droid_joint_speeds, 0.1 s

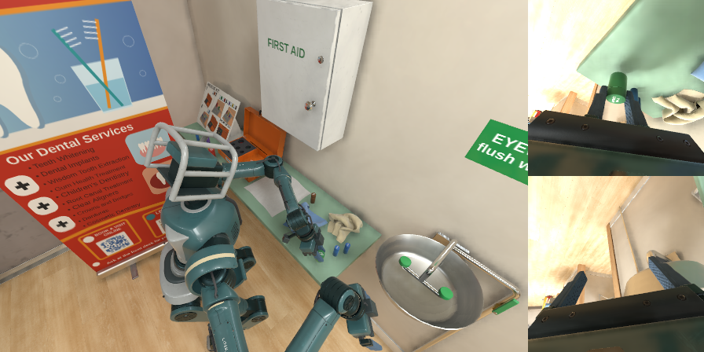R joints 101 90 -77 119 -105 87 -132, 430 -450 180, 54 -20 -82, 35 94 0, 110. L joints 90 -4 -89 92 63 -77 63, 432 -176 62, 41 -29 -86, 58 81 0, 31. Torso joints 260. Base. Camera 117 -575 935, 18 70 -69, 96 -28 -4

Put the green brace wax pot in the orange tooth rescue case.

[0.00, -0.01, 0.00, 0.00, 0.00, 0.00, 0.00, 0.00, 0.14, 0.19, 0.19, 0.23, 0.19, -0.26, 0.08, 0.76, 0.000, 0.000, 0.000, 0.00]
